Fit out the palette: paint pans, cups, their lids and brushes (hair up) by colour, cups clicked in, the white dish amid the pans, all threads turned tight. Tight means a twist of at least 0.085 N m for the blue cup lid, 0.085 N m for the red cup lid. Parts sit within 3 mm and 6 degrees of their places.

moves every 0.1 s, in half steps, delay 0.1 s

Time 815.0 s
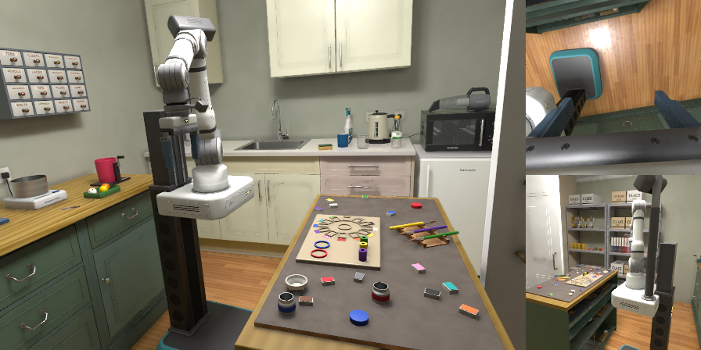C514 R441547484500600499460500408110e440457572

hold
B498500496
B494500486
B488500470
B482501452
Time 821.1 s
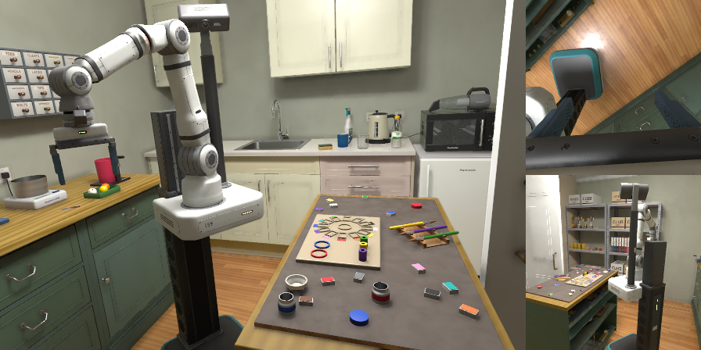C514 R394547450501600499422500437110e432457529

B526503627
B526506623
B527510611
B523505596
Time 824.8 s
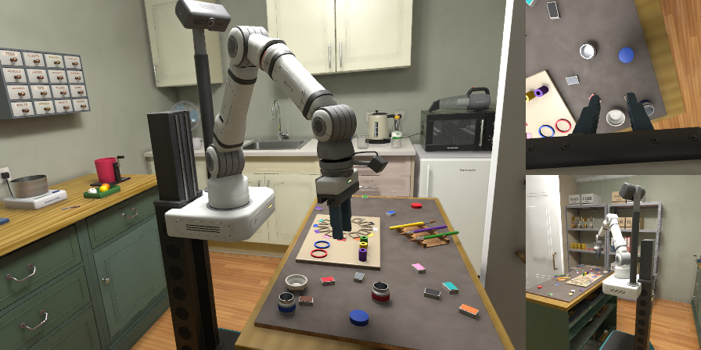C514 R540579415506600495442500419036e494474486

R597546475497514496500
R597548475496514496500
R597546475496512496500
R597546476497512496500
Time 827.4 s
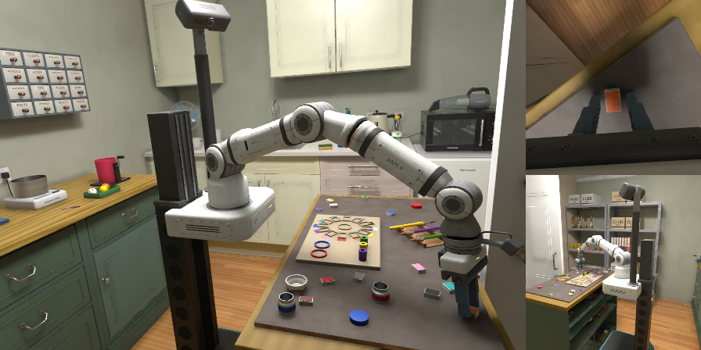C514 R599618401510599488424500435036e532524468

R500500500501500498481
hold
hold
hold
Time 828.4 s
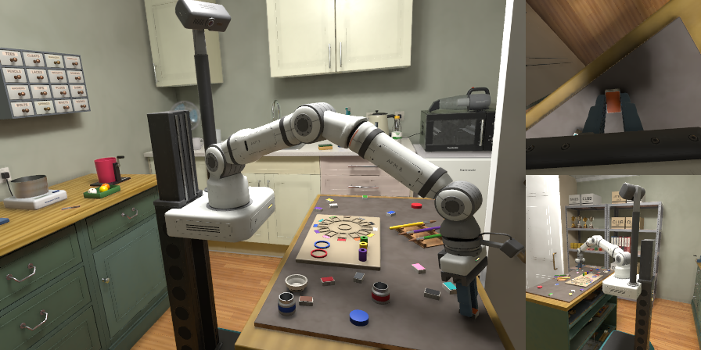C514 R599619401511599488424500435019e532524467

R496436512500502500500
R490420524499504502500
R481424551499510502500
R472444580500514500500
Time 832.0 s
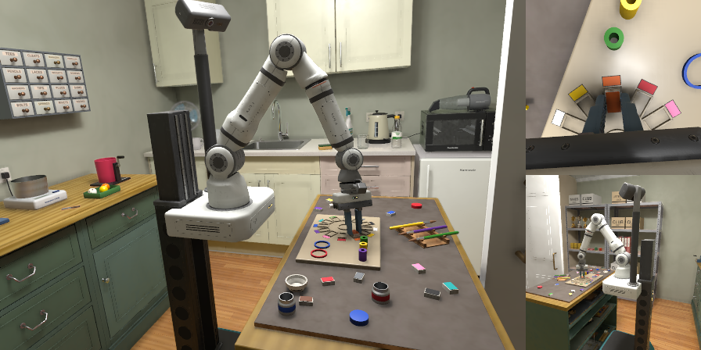C514 R565615496503599485402500480019e521475517

hold
R500500500501500498505
hold
hold
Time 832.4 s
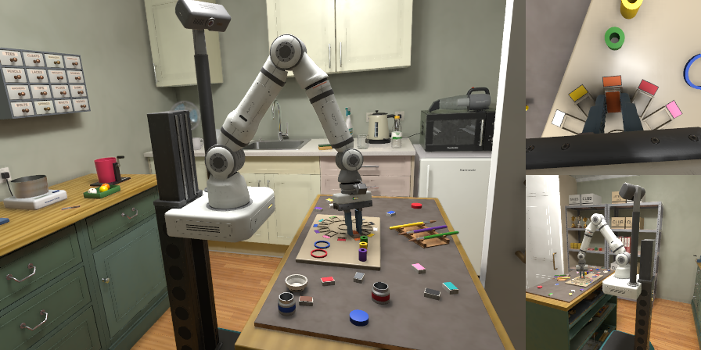C514 R565615496504599485402501480019e521475517

hold
R500496500
R498482499
R496466494
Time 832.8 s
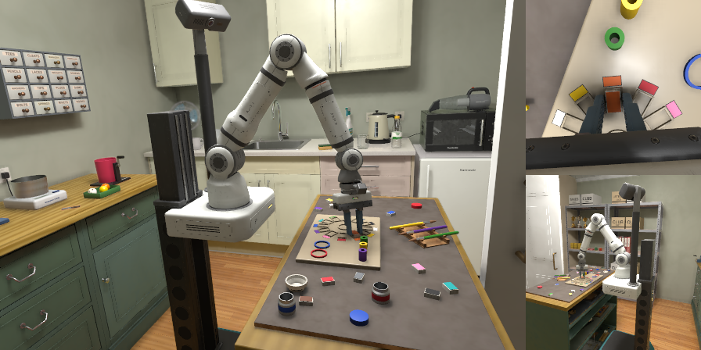C514 R565614496504599485402501480024e520475517

R482454469502500501500
R467452441504502502500
R454468417505504503500
R448486407506506501500
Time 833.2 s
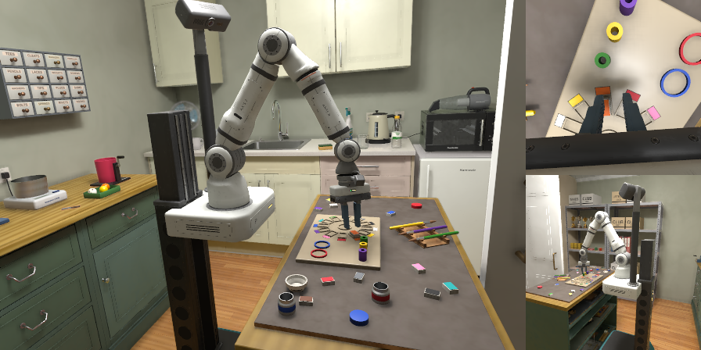C514 R561606487503599487402501481024e513470515

R447498404508506502500
R446500402508506502500
R445500404508506502500
R445500404507506504521
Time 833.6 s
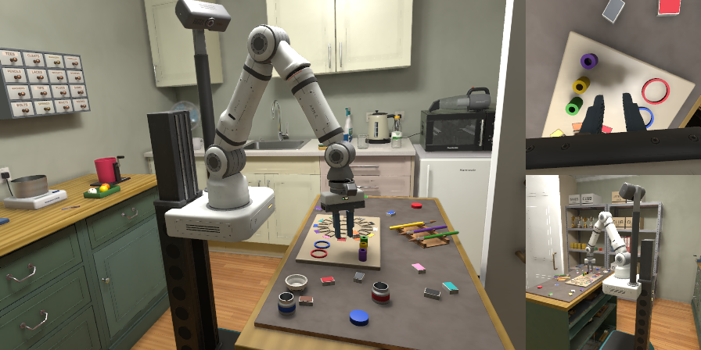C514 R548605464502600494401501486024e505471501

R447502404505506503500
R447504404506506501500
R448514407506504501500
R454524417505504503500
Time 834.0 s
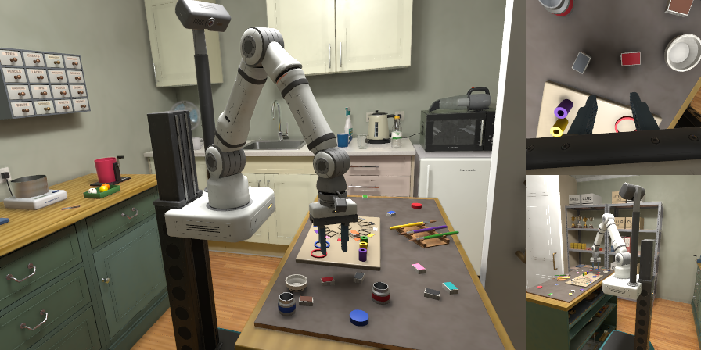C514 R538606447501600498401501489045e501473492

R471534446
R487534476500502500500
R496522494
hold
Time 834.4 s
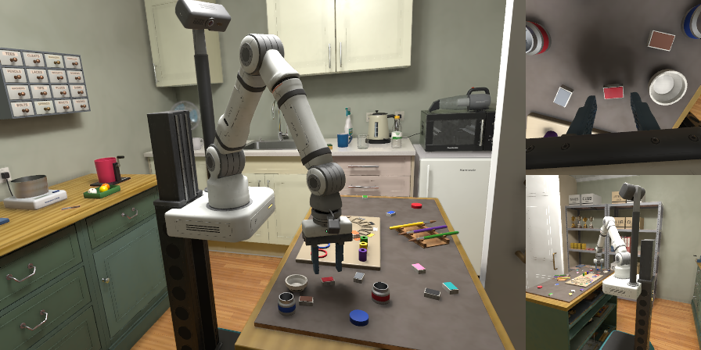C514 R533612437500600501400500491045e501479482

hold
R499498502
hold
hold
R500506500
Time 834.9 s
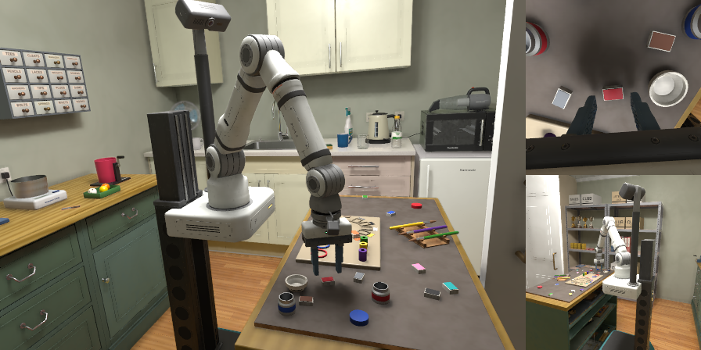C514 R533613437500600500400500491045e501479481

R500512500500498500500
R500522500
R500526500
R500524500
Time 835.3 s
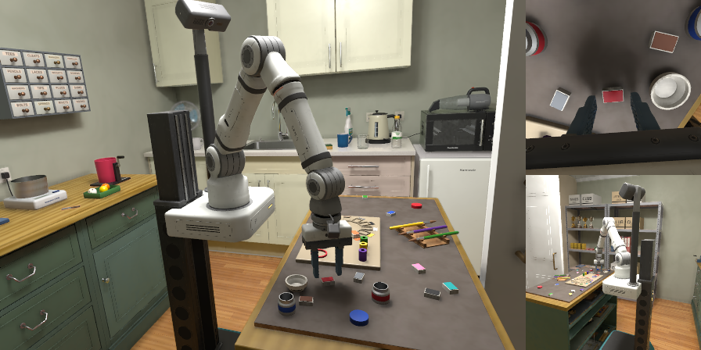C514 R533615437500600500400500490045e502480480

R500516500
hold
R500502500
R500500500500500500479
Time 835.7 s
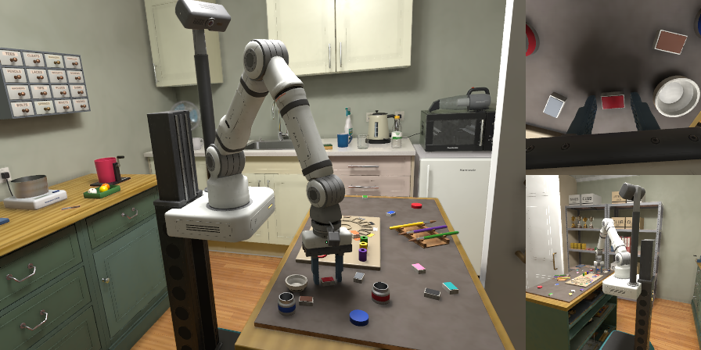C514 R533619437500600500400500490045e503483478

hold
hold
hold
hold
hold
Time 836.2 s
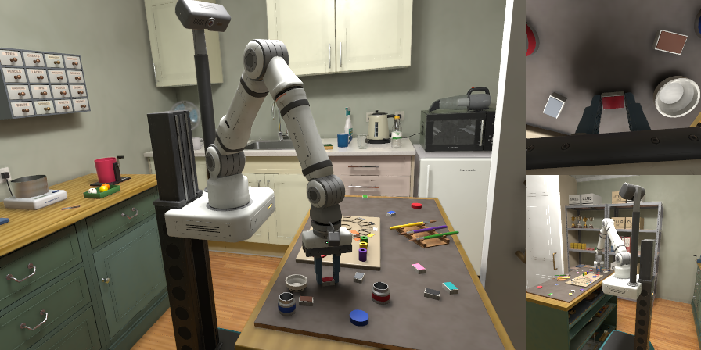C514 R533619437500600500400500490030e503483478

hold
hold
R500484500
R502468505500498500500
R509450527500486500500
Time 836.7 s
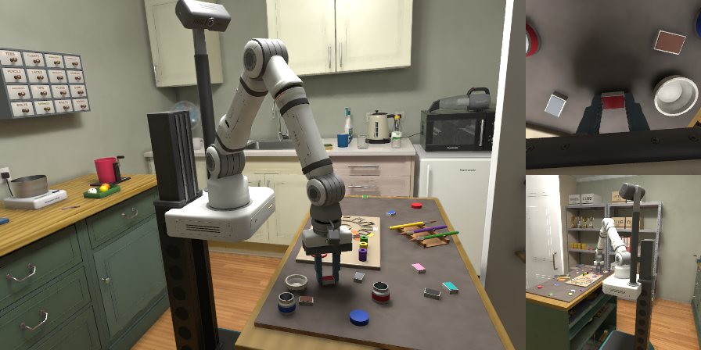C514 R533617437500600500400500490030e503482479

R519442552500472500500
R531454578500456500500
R536474594500446500500
R540490600500442500500
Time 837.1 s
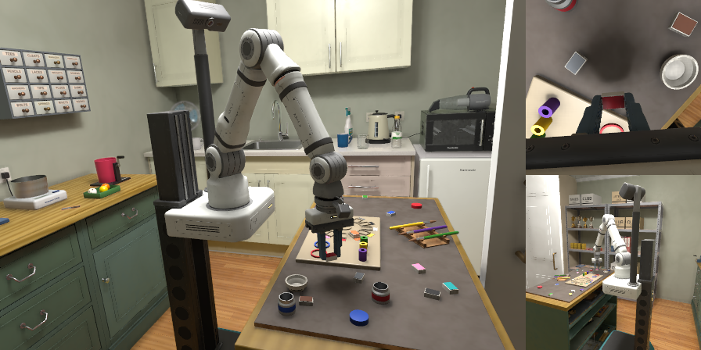C514 R537607449500600500406500467030e501474489

R539496602502440501500
R539500602502440501500
R540500600501440498500
R541502601501440498500
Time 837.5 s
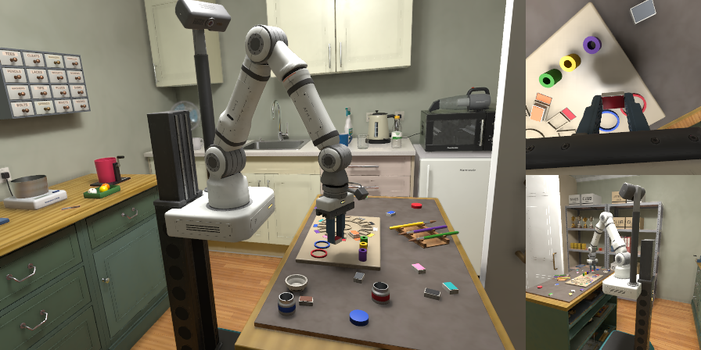C514 R546606470500600499429499430030e505471501

R539504602501442498500
R537512596502448501500
R533522586503458499500
R523530556501474498500
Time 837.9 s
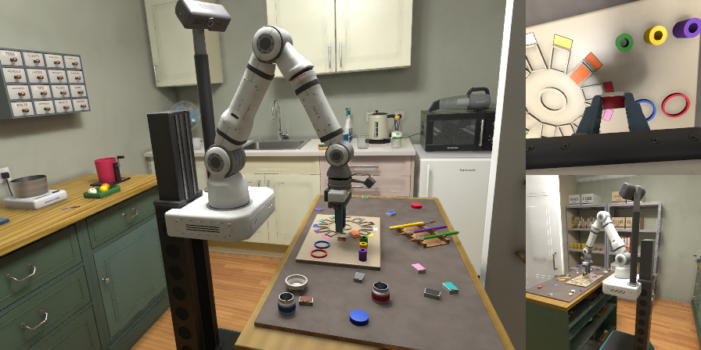C514 R554608491500600499462500408030e509470511

R510532525
R501520507
hold
R500500500
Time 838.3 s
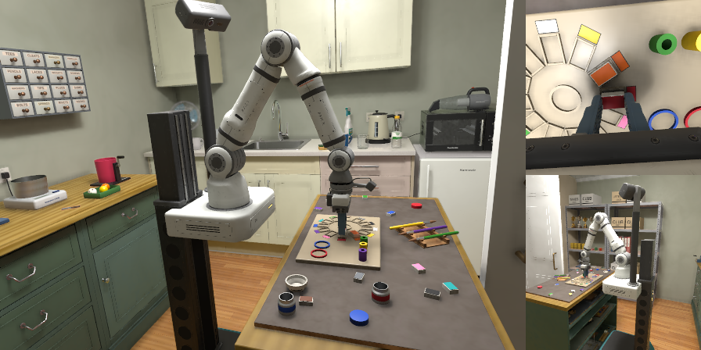C514 R556613497501600500469500405030e515472513

hold
hold
hold
R500502500
R500506500501500503500
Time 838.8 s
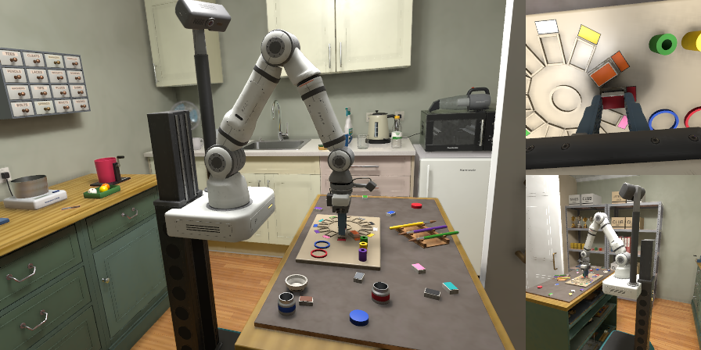C514 R556613497501600500469500405030e515472513

R500508500
R500508500
R500506500
R500506500
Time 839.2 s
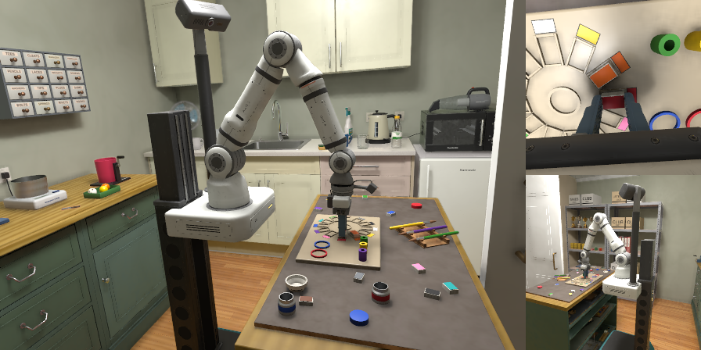C514 R556615497500600500469500405030e517473512

hold
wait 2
R500500500500500500510
R500500500500500500507
hold
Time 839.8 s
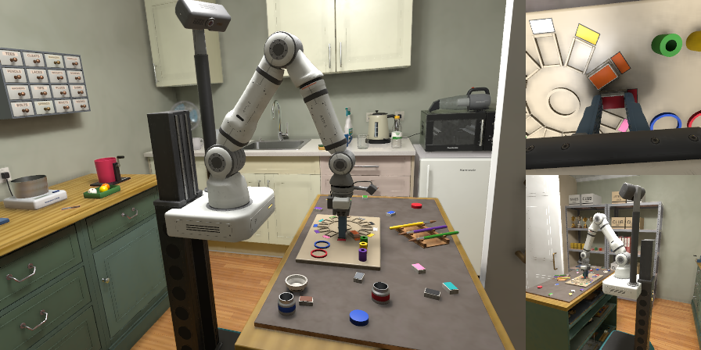C514 R556616497500600500469500405030e517474512

hold
R500492500
R500478500
R499456488
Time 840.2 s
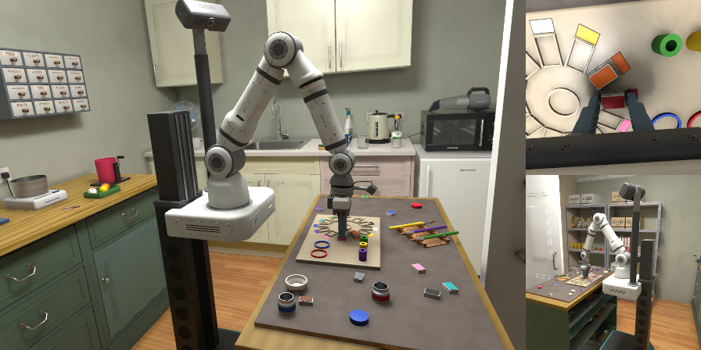C514 R556615497500600500469500405037e517474512

R497436470500504500500
R495436442500508500509
R494456417500508500500
R494480399500510500500
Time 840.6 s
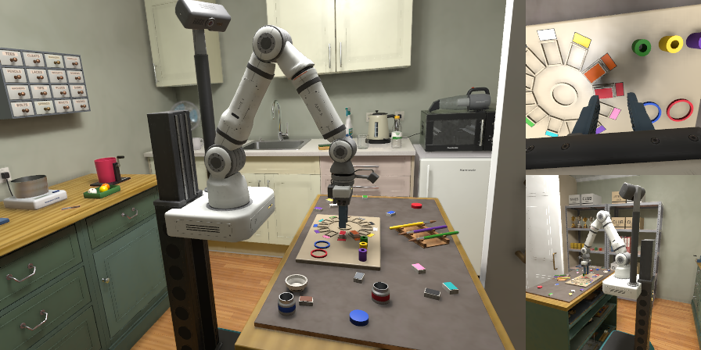C514 R556604490500600500466500406037e508469513

R495496393500510500500
R494500394500510500500
R494500394499510502500
R494502394499510502500
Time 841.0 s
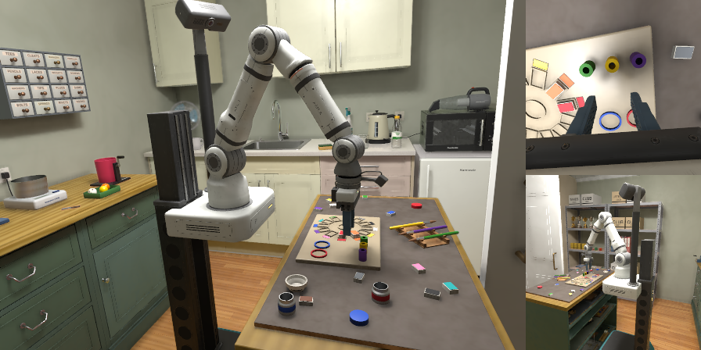C514 R554602469500600501460501409046e507471503

R494506394498510499500
R493518401498510499500
R493540414498508499500
R496552440500506500500
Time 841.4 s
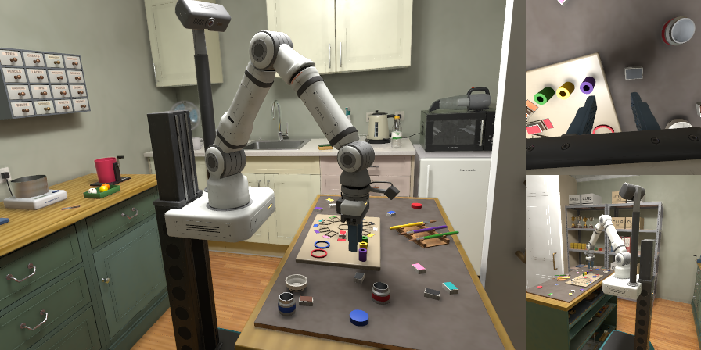C514 R553603447500600501453501412046e508477491

R498546472
R501528494
R499512502497500501500
hold
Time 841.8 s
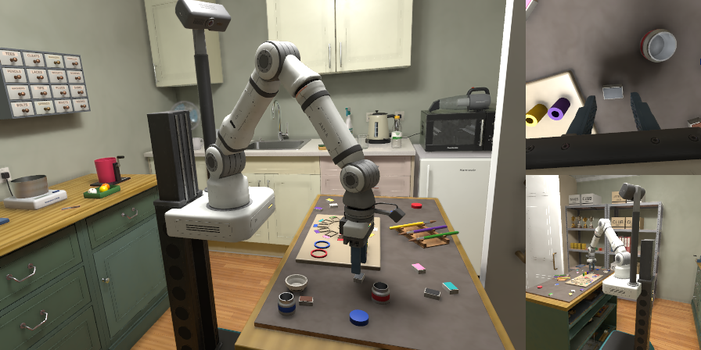C514 R553612439500600501451501413046e511484483

R500500500
hold
R502504501
R501508503
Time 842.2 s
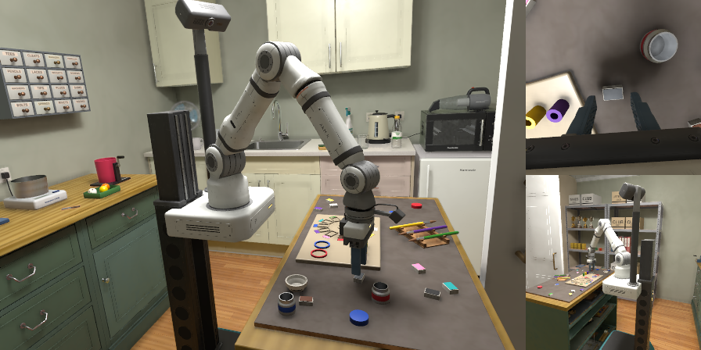C514 R553613439500600500451500413046e511484483

R500516500
R500524500
R500526500
R500520500
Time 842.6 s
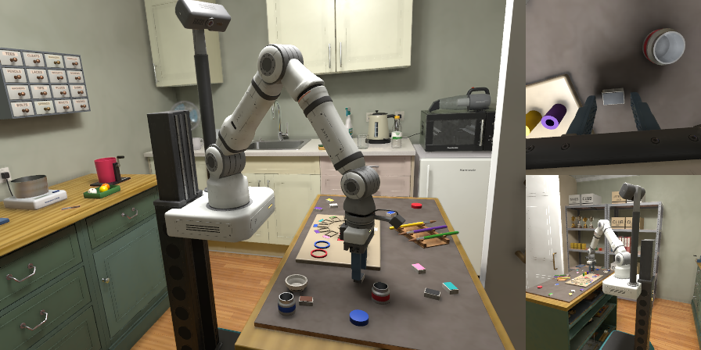C514 R553617439500600500451500413046e513486482

R499512502
R500504500
hold
R500498500501500498481
